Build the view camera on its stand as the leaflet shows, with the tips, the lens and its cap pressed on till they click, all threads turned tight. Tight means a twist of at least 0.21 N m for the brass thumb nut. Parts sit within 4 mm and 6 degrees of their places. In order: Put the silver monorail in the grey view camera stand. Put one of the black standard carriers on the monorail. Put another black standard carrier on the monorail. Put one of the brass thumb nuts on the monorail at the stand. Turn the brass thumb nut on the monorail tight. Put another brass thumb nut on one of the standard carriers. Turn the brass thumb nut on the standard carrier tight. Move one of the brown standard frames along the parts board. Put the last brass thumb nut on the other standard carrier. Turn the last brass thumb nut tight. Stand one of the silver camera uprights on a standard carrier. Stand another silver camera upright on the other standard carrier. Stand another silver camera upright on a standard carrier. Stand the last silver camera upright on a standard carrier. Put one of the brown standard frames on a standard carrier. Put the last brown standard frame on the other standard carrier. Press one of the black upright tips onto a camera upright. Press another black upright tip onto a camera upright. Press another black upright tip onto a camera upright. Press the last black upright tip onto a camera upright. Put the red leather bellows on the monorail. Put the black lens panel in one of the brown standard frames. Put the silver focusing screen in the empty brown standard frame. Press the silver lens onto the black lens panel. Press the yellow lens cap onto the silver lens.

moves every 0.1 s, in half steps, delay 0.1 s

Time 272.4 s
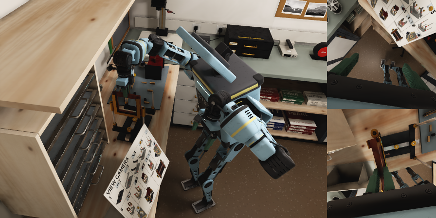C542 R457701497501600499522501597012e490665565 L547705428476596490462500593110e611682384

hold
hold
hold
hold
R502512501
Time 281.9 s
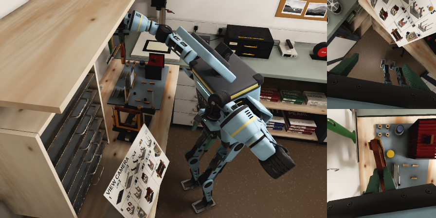C542 R432710653497598519599499516012e506682639 L547705428476596490462500593110e611682384

R519486432496464498500
R521486424496462500500
R524488417496462500500e519500515
R527488409496464498500e514496508
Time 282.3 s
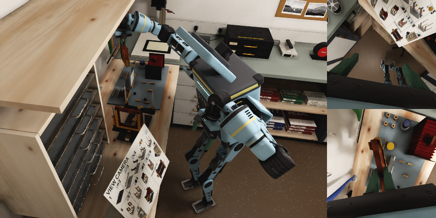C542 R435707640493598516592500540012e509684642 L547705428476596490462500593110e611682384

R531488402498464499500
R531490396497466501500
R530492393497468501500
R531494391500468500500
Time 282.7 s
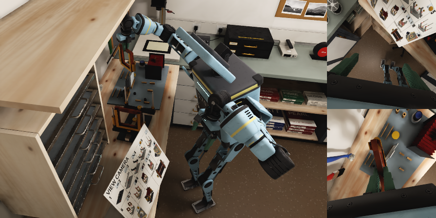C542 R442705618489599512578501563012e510683643 L547705428476596490462500593110e611682384

R531494391500470500500e489482484
R531496391497472501500e487474479
R531496391499472502500e485470474
R532498394500474500500
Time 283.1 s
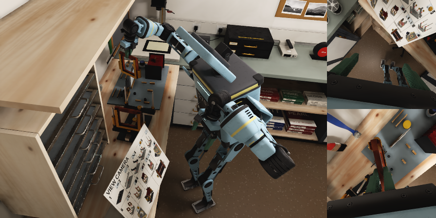C542 R450704592484598509559502581012e507678639 L547705428476596490462500593110e611682384

R533496392499476502500
R532498394499478502500
R528500403500480500500e478468455
R524500417500482500500e483470460
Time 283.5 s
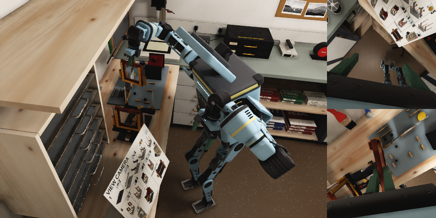C542 R456703569482598507544502590012e502672630 L547705428476596490462500593110e611682384

R516498444499488502500
R507498475
R502500495500498500500
hold
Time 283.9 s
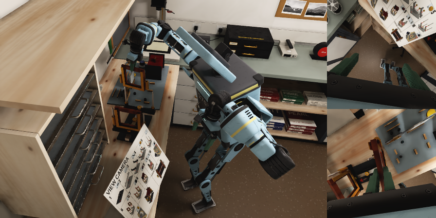C542 R458703562481598506539503592012e501670626 L547705428476596490462500593110e611682384

hold
B501502495
B503507481
B507514463
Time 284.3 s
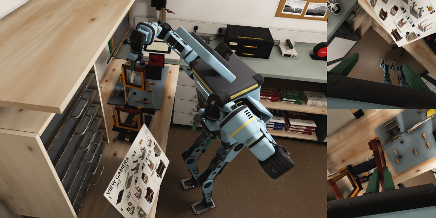C542 R459703564481598506541503591012e503670627 L545705429475596490464500593110e608682383

R499498497 B509519452
B510519452
B507515463
B503507481
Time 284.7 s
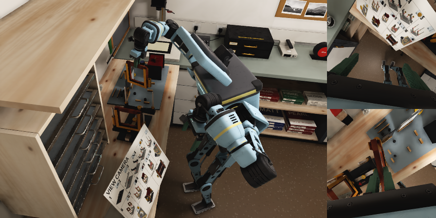C542 R465703572482598509553502585012e516670630 L531705426475597494477500597110e587682374

hold
hold
hold
hold
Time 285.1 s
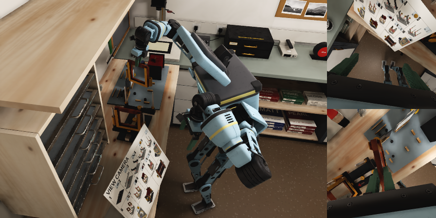C542 R465703574482598509553503584012e517670630 L530705428474596494478500598110e586682373

hold
hold
hold
hold
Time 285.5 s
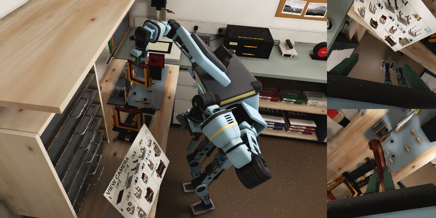C542 R465703574482598509553502585012e517670630 L530705427474596494478500598110e586682373

hold
R502484476500496500500
R506470452502490501500
R508460430501484502500
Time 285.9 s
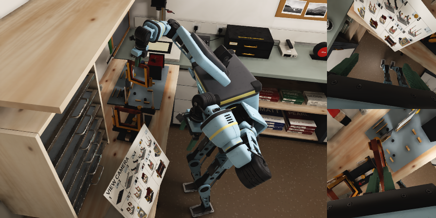C542 R466700569481598509550502586012e516667626 L530705428474596494478500598110e586682373

R510456422501482502500
R510458422501480502500e486460445
R508466430501476502500e488466449
R506484444503474505500e489482462
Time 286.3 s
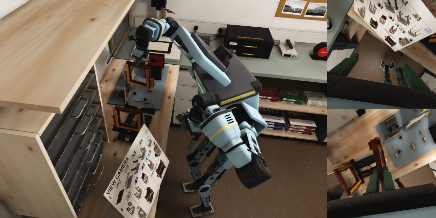C542 R468692552478597507536502593012e512659615 L530705427474596494478500598110e587682373

R505500458503474503500e490494477
R502502478501484502500
hold
hold
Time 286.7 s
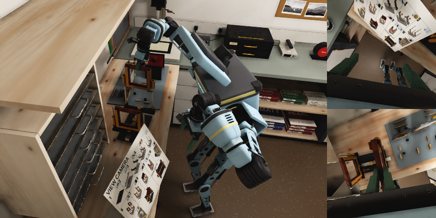C542 R468692546476597505524501597012e511658612 L530705427474596494478500598110e587682373

hold
R499510502500500500500
R499526502
R499530502
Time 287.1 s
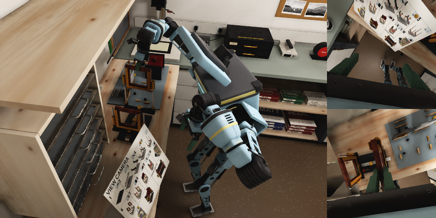C542 R468695546476597505524501597012e510660613 L530705427474596494478500598110e587682373

R499528502
R500524500
R500522500
R500514500
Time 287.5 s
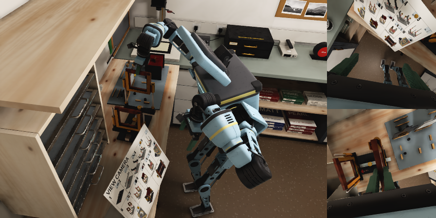C542 R468700546476597505524501597012e509662613 L530705427474596494478500598110e587682373

hold
hold
hold
R502514499
R502530499
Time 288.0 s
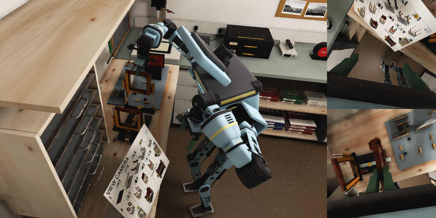C542 R468701546476597505524501597012e509663614 L530705427474596494478500598110e587682373

R500542500e498508506
R500548500
R500552500
R500554500
